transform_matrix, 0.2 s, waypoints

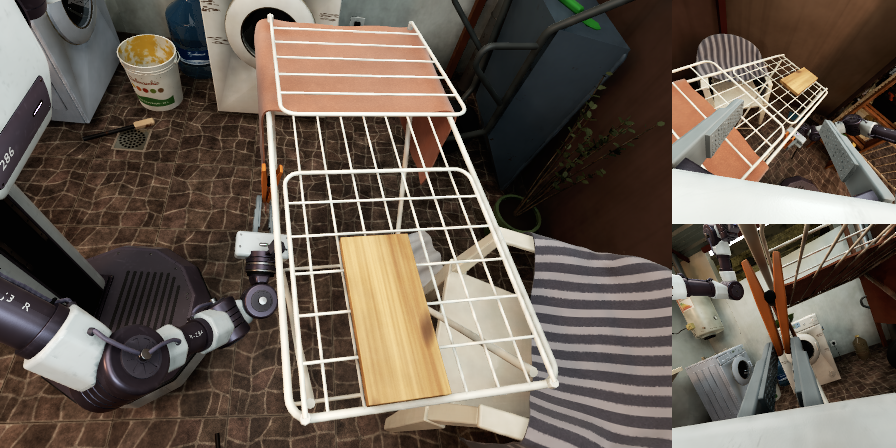R 479 71 837, -2 95 31, 98 7 -16, 18. L 492 247 1207, 53 -73 -43, -77 -63 12, 104. Camera 542 -422 1517, 11 53 -84, 99 0 13
right matrix: 0.173 0.985 -0.016 0.479 -0.307 0.070 0.949 0.071 0.936 -0.159 0.314 0.837; gripper: 0.018
left matrix: 0.360 -0.767 0.532 0.492 -0.268 -0.631 -0.728 0.247 0.894 0.120 -0.432 1.207; gripper: 0.104

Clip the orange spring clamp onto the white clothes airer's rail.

right matrix: 0.171 0.985 -0.017 0.480 -0.308 0.070 0.949 0.071 0.936 -0.157 0.315 0.848; gripper: 0.009
left matrix: 0.359 -0.767 0.532 0.492 -0.268 -0.631 -0.728 0.247 0.894 0.118 -0.432 1.207
